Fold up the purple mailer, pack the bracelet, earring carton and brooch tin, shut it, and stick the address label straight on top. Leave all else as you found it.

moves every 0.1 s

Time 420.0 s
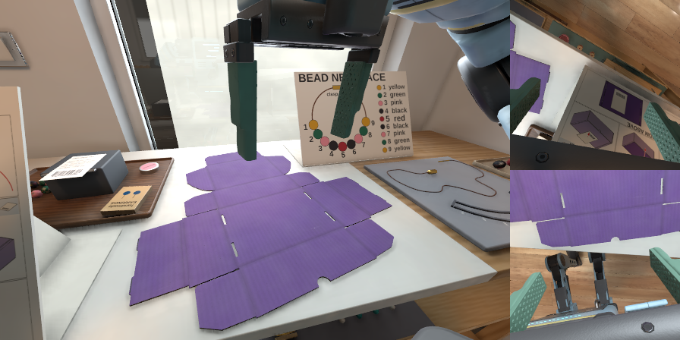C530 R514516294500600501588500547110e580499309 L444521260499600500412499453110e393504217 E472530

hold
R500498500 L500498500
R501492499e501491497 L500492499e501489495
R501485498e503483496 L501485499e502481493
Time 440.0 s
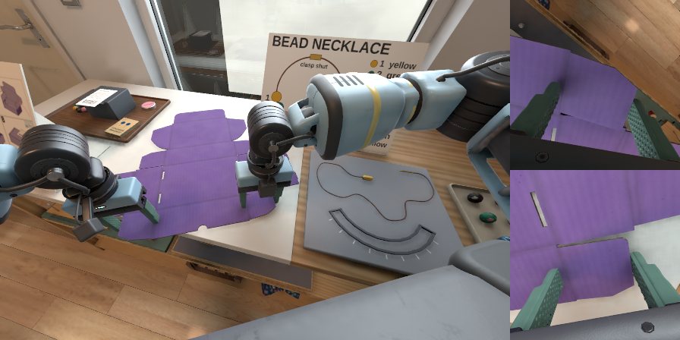C549 R505598311494600499598506520071e584531312 L436598297506600501402506479071e374536247 E487549

R495487499 L505487501
R494486499 L506486501
R495490499 L505491501
hold
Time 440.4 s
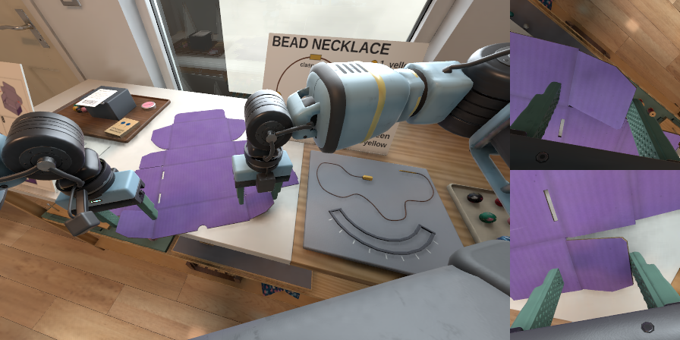C549 R503594311494600498598506520070e584529312 L437594298506600501402506479070e375534248 E487549

hold
hold
R491489499e493491500 L509489502e504491505
R483479497500500501487 L516479504501500498487
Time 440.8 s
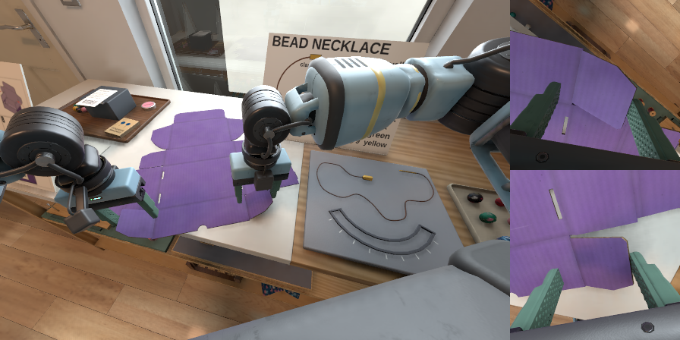C549 R503592310494600498598506520071e583528312 L438592298506600501402506479071e375533249 E487549

R478478496500500505500 L521479505502500495500
R478486496498500509478 L522486505502500492477
R481492497497500513500 L520493504502500487500
R484498497497500517477 L517499503503500483478
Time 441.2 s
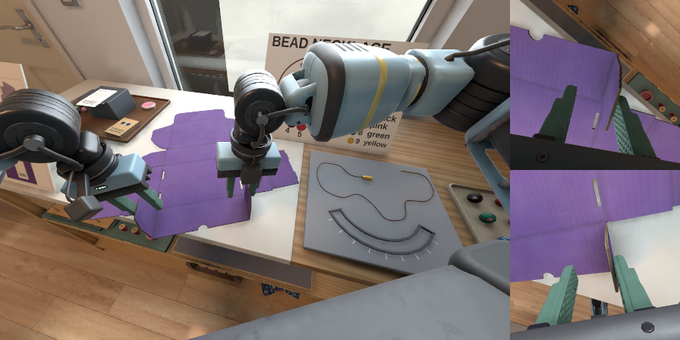C549 R493585309480598496596521520032e581527312 L447586300520598504404521479032e376532250 E487549

R485504497497500519500 L514504503504500481500
R487508496496500519495 L513509503504500481495
R487512497496500519500 L513513502504500481500
R486515497496500518500e518526496 L514515502504500482500
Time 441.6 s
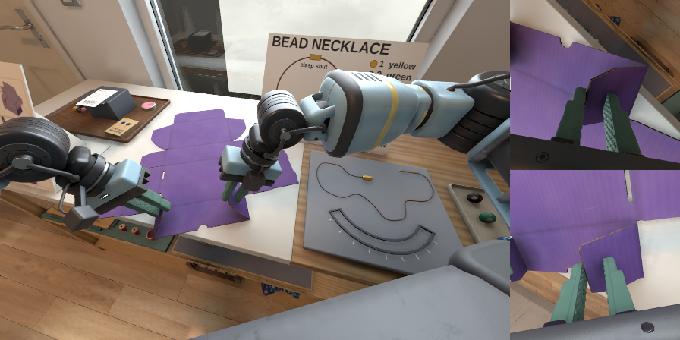C549 R487589307453588490586548518020e589537311 L453589301546588510414548482021e372540244 E487549

R487520497497500514500e511524497 L513520502503500486500
R491524498498500508500e503519499 L510526501501501491500
R496519499499500503500e501514500 L504521500e500510499
R499504500e500503500 L501504500e501498501
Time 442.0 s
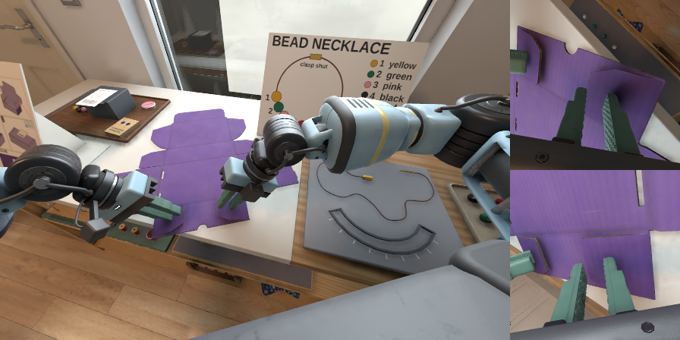C549 R484595307444582489580557517020e592545310 L456595302556582512420557484019e371546241 E487549

R503489501501500496500 L497489499499500505500
R507476502501500490500 L492476499497500510500
R513471503503500486500 L486472498497500514500
R517476503503500483504 L482476497497500517504
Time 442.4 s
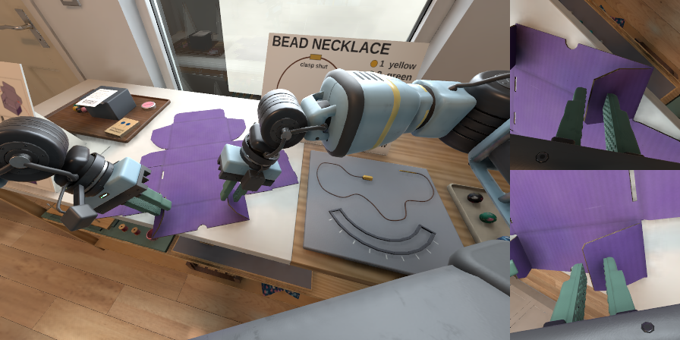C549 R488586307457590491588544518021e590537311 L452586301543590509412544482020e372539244 E487549

R520476504504500481500 L479476496496500519500
R520474505504500482500 L480474497496500518500
R513483503502500489500 L487483498498500511500
R504494501 L496494499499500504500
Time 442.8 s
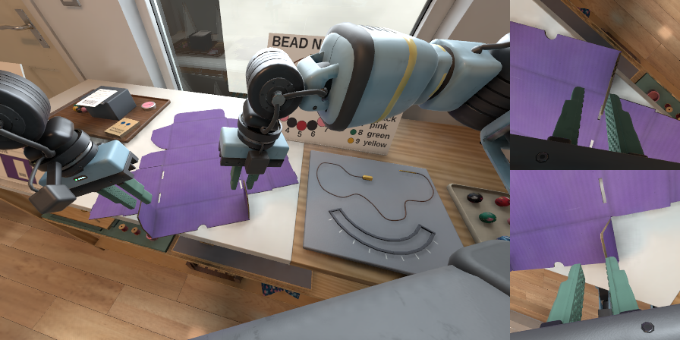C549 R495578309476597495595525520024e585526311 L446578300524597505405525480024e374531247 E487549

hold
hold
hold
hold
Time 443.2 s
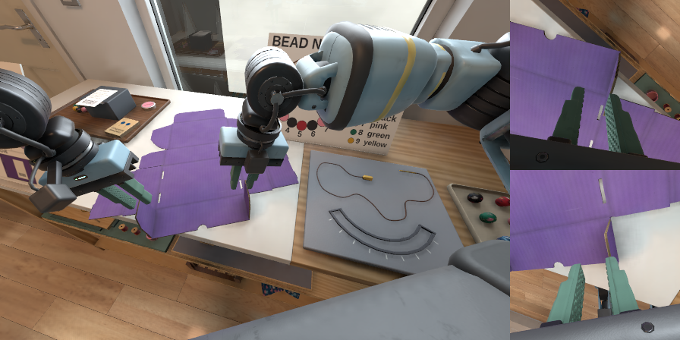C549 R494578309476597495595525520024e585526311 L446578299524597505405524480024e374531247 E487549

R507503520501500493521e493494500 L486502516499500507521e506493509
R512506540503499487533 L472505532497500513533e513493518
R511509550503499488500 L470509541497500512500e516495521
R508512549502500491537 L474512541498500508522
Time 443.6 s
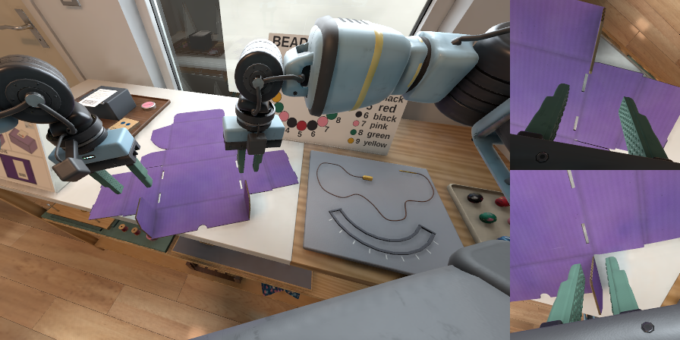C549 R498581325490599498597510521024e581524311 L436581313510600502403510479060e379528253 E487549

R504515547 L478514542499500505500
R499516547501500498540 L482516543500500502504
R497518547501500499528 L484518544
R496517547501500500518 L485518544501500500503
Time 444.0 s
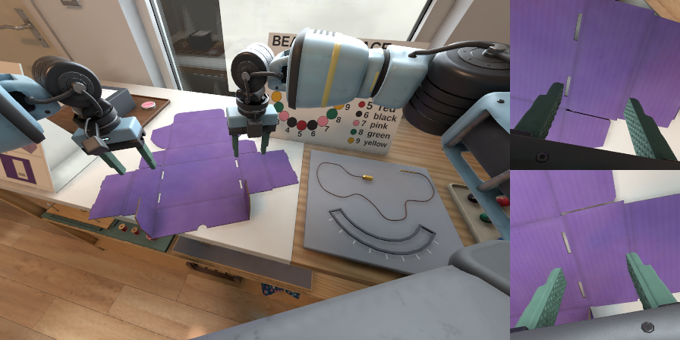C549 R498587345494600498598507521069e573529313 L428587331507600501402507479068e386532262 E487549

R497517546 L485518544
R497518544 L486519542
R497521535 L489522532
R498523522 L493523520
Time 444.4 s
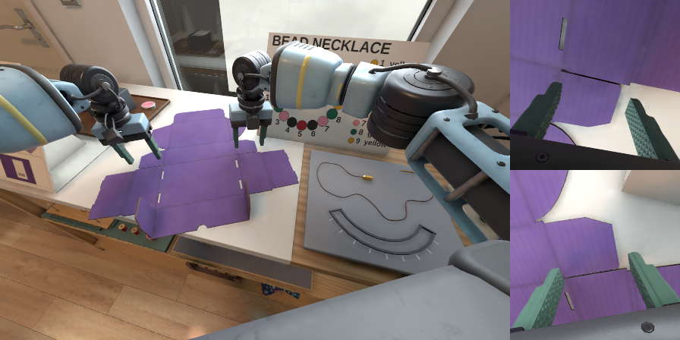C549 R497594360493600498598507521069e561536313 L423594345507600501402507479068e397537271 E487549

R498517510 L497517510
R497509503 L501510504
R495503499 L505503502
R492501498 L508501502
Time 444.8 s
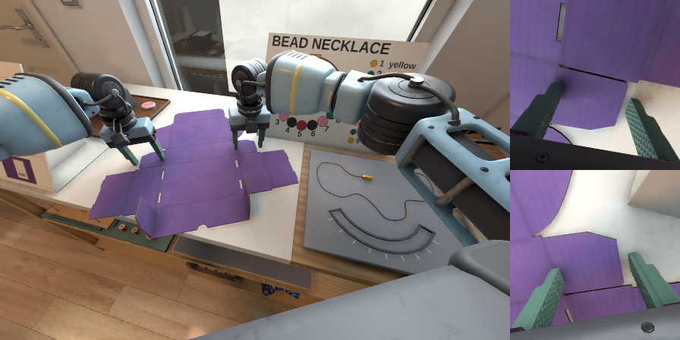C549 R495599363493600499598507521069e558539313 L423599348507600502402507479068e399540273 E487549

R491500498 L509500502
R492499499 L507499501
R495496499 L505495501
R495491498 L505491501
